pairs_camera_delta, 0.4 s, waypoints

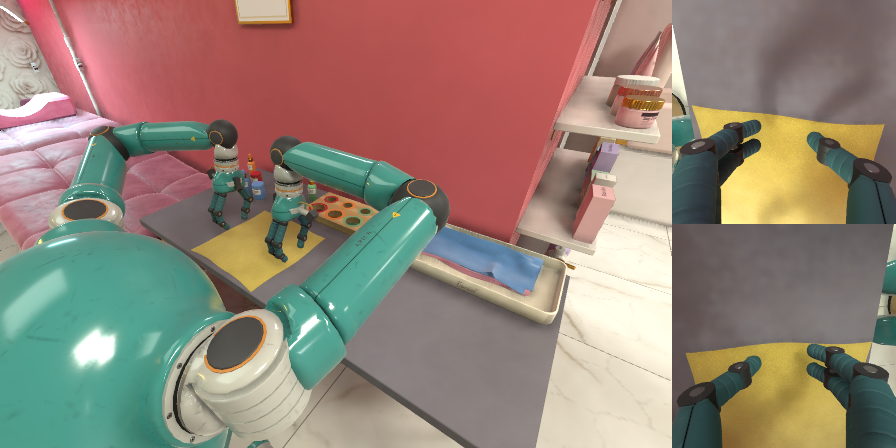R -109 59 753, -4 87 49, -61 36 -71, 49, tips 0 -34 146, 12 33 147, -12 33 147. L -287 -14 874, -4 87 49, 61 -37 70, 50, tips 0 34 145, 12 -33 147, -12 -33 146. Base. Camera 503, -2 -83 -55

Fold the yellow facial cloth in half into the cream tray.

R: position x=-1 y=+16 z=+9 grip=+1 thumb thumb_x=+0 thumb_y=+0 thumb_z=+0 index index_x=+0 index_y=+0 index_z=+0 middle middle_x=+0 middle_y=+0 middle_z=+0 | L: position x=-1 y=+16 z=+8 rotation rx=+0.0 ry=+0.0 rz=-0.1 thumb thumb_x=+0 thumb_y=+0 thumb_z=+0 index index_x=+0 index_y=+0 index_z=+0 middle middle_x=+0 middle_y=+0 middle_z=+0 | base forward=+0 left=+0 turn_left=+0.0
